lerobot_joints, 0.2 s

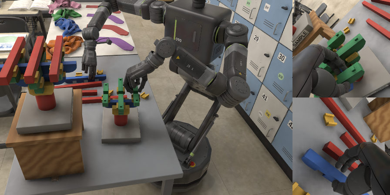R joints 80 87 -96 112 97 -36 -41, 410 -367 837, 14 -10 -98, 59 81 0, 24, tips 15 27 124, 24 66 126, 6 65 126, -10 40 66, -21 39 59. L joints 73 29 -55 107 61 -83 21, 496 36 986, 5 1 -100, -71 70 -2, 18, tips 15 -29 124, 24 -62 125, 6 -62 126, -10 -43 56, -22 -42 51. Torso joints 260. Base. Camera 1124 593 1571, -63 -50 -60, -65 76 5
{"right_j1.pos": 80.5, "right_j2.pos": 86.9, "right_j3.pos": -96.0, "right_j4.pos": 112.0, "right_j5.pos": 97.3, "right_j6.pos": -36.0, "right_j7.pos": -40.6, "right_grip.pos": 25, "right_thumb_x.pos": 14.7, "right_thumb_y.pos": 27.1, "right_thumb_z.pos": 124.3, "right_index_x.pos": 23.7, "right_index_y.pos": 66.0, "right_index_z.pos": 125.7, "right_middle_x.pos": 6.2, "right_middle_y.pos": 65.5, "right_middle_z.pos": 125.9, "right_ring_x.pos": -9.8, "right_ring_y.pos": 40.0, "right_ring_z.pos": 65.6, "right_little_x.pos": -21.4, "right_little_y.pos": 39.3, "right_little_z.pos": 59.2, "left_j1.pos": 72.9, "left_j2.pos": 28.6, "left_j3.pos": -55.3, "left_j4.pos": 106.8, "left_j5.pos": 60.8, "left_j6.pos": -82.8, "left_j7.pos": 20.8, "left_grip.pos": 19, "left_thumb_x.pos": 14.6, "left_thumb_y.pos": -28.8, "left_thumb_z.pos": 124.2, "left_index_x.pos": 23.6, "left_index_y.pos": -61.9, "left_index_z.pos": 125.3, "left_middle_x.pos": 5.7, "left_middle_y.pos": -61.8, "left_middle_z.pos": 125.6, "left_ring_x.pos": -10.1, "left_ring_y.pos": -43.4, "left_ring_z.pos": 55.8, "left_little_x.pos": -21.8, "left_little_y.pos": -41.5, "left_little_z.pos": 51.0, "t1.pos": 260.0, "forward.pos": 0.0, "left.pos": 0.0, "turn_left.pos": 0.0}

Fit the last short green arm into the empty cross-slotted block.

{"right_j1.pos": 79.4, "right_j2.pos": 86.5, "right_j3.pos": -96.6, "right_j4.pos": 111.5, "right_j5.pos": 96.9, "right_j6.pos": -34.4, "right_j7.pos": -40.9, "right_grip.pos": 2, "right_thumb_x.pos": 14.7, "right_thumb_y.pos": 33.6, "right_thumb_z.pos": 124.3, "right_index_x.pos": 23.7, "right_index_y.pos": 60.0, "right_index_z.pos": 125.2, "right_middle_x.pos": 6.1, "right_middle_y.pos": 60.7, "right_middle_z.pos": 125.8, "right_ring_x.pos": -9.8, "right_ring_y.pos": 40.7, "right_ring_z.pos": 65.2, "right_little_x.pos": -21.4, "right_little_y.pos": 38.6, "right_little_z.pos": 59.4, "left_j1.pos": 73.0, "left_j2.pos": 28.6, "left_j3.pos": -55.2, "left_j4.pos": 106.8, "left_j5.pos": 60.8, "left_j6.pos": -82.9, "left_j7.pos": 20.9, "left_grip.pos": 22, "left_thumb_x.pos": 14.6, "left_thumb_y.pos": -26.8, "left_thumb_z.pos": 124.2, "left_index_x.pos": 23.6, "left_index_y.pos": -64.5, "left_index_z.pos": 125.3, "left_middle_x.pos": 5.7, "left_middle_y.pos": -63.8, "left_middle_z.pos": 125.6, "left_ring_x.pos": -10.2, "left_ring_y.pos": -43.7, "left_ring_z.pos": 55.5, "left_little_x.pos": -21.4, "left_little_y.pos": -41.5, "left_little_z.pos": 51.0, "t1.pos": 260.0, "forward.pos": -0.1, "left.pos": 0.0, "turn_left.pos": 0.0}
